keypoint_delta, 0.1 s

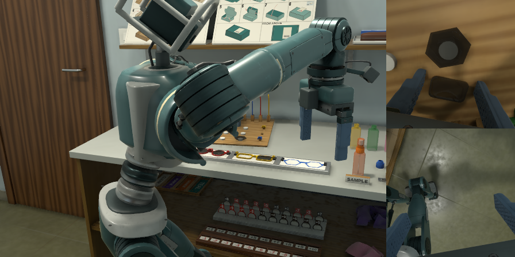R 241 278 720, 0 100 0, 27 0 -96, 110. L 155 544 1722, 4 100 4, -76 0 65, 64. Base. Camera 1365, -1 31 95, 100 5 0

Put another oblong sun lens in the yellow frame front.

L500500500514500488486500512 B500500500
